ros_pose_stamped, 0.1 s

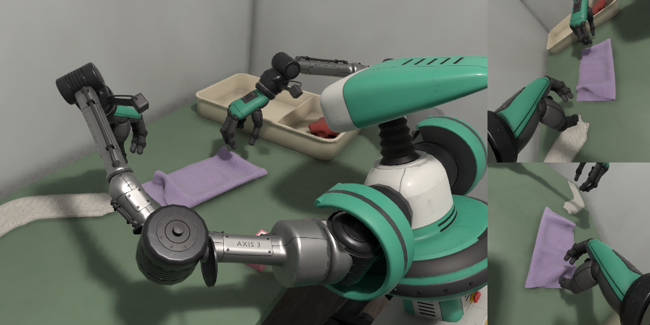R 561 -8 81, 1 2 -100, 46 89 2, 36, tips 15 21 125, 24 73 125, 6 73 125, -10 40 66, -21 39 60. L 614 300 146, -1 -2 -100, -40 92 -1, 36, tips 15 -21 124, 24 -72 125, 6 -73 125, -10 -41 66, -21 -39 60. Base. Camera -87 781 644, 54 -66 -52, -75 -66 6
right_pose: {position: {x: 0.5607, y: -0.0075, z: 0.0809}, orientation: {x: 0.239, y: 0.971, z: 0.010, w: 0.001}}
right_gripper: {position: 0.0363}
right_thumb: {thumb_x: 0.0148, thumb_y: 0.0214, thumb_z: 0.1245}
right_index: {index_x: 0.0240, index_y: 0.0727, index_z: 0.1253}
right_middle: {middle_x: 0.0061, middle_y: 0.0728, middle_z: 0.1254}
right_ring: {ring_x: -0.0100, ring_y: 0.0399, ring_z: 0.0664}
right_little: {little_x: -0.0214, little_y: 0.0386, little_z: 0.0597}
left_pose: {position: {x: 0.6141, y: 0.2999, z: 0.1460}, orientation: {x: 0.202, y: -0.979, z: 0.009, w: 0.005}}
left_gripper: {position: 0.0364}
left_thumb: {thumb_x: 0.0150, thumb_y: -0.0211, thumb_z: 0.1242}
left_index: {index_x: 0.0236, index_y: -0.0722, index_z: 0.1254}
left_middle: {middle_x: 0.0063, middle_y: -0.0728, middle_z: 0.1250}
left_ring: {ring_x: -0.0099, ring_y: -0.0406, ring_z: 0.0660}
left_little: {little_x: -0.0210, little_y: -0.0393, little_z: 0.0596}
base: {forward: 0.0000, left: 0.0000, turn_left: 0.000}

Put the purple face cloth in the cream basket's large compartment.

right_pose: {position: {x: 0.5608, y: -0.0073, z: 0.0808}, orientation: {x: 0.239, y: 0.971, z: 0.010, w: 0.001}}
right_gripper: {position: 0.0365}
right_thumb: {thumb_x: 0.0149, thumb_y: 0.0219, thumb_z: 0.1247}
right_index: {index_x: 0.0239, index_y: 0.0728, index_z: 0.1253}
right_middle: {middle_x: 0.0061, middle_y: 0.0728, middle_z: 0.1253}
right_little: {little_x: -0.0211, little_y: 0.0386, little_z: 0.0598}
left_pose: {position: {x: 0.6142, y: 0.3000, z: 0.1458}, orientation: {x: 0.202, y: -0.979, z: 0.008, w: 0.005}}
left_gripper: {position: 0.0366}
left_thumb: {thumb_x: 0.0151, thumb_y: -0.0209, thumb_z: 0.1243}
left_index: {index_x: 0.0241, index_y: -0.0718, index_z: 0.1247}
left_little: {little_x: -0.0216, little_y: -0.0394, little_z: 0.0591}
base: {forward: 0.0137, left: -0.0302, turn_left: 0.116}
